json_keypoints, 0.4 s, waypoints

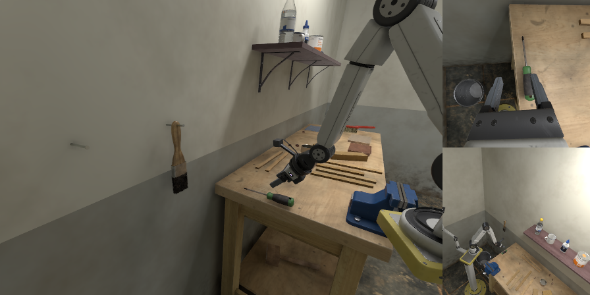R 405 -272 112, 57 -37 -74, -35 -92 19, 48. Camera 443 409 440, 22 -92 -32, -97 -25 3
{"arm": {"points": [337.2, -227.3, 200.6, 417.1, -240.6, 105.6, 393.2, -303.0, 118.7]}}

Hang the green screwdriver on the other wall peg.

{"arm": {"points": [317.6, -261.8, 162.6, 376.1, -269.9, 52.6, 352.8, -332.5, 66.0]}}
